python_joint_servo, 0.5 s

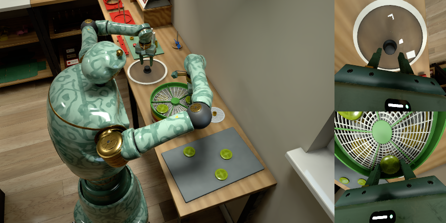R joints 117 9 -97 85 140 -105 126, 488 12 158, 0 1 -100, 31 95 1, 54. L joints 128 89 -120 116 -124 106 -132, 392 448 65, 0 0 -100, -81 59 0, 46. Torso joints 266. Base. Camera 77 -827 1107, 22 63 -75, 94 -33 0
right.servo_j([2.046, 0.158, -1.688, 1.491, 2.445, -1.830, 2.196])
right.gripper.move(0.054)
left.servo_j([2.231, 1.550, -2.088, 2.025, -2.165, 1.846, -2.310])
left.gripper.move(0.046)
torso.move(0.266)
base.move(0.000, 0.000, 0.000)

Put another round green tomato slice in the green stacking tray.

right.servo_j([2.023, 0.158, -1.695, 1.496, 2.415, -1.810, 2.190])
right.gripper.move(0.061)
